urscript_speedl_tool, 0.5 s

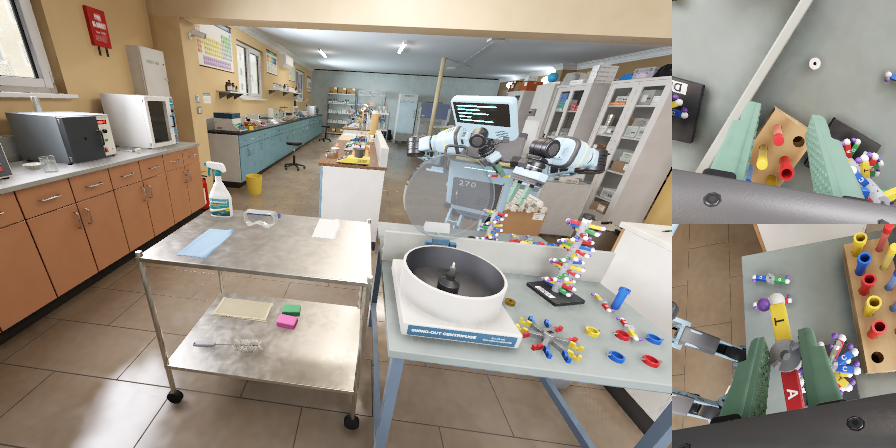R 787 260 1297, 68 73 -2, -3 0 -100, 23. L 724 310 1046, -25 97 -6, -25 -1 97, 36. Base. Camera 618, 2 40 92, 100 -6 0

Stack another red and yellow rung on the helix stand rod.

speedl(in_tool([0.003, 0.067, 0.010, 0.00, 0.00, 0.02]), a=5) # right
rq_move(255) # right
speedl(in_tool([0.000, 0.000, 0.000, 0.00, 0.00, 0.00]), a=5) # left
rq_move(172) # left
set_base([0.000, 0.000, 0.000])
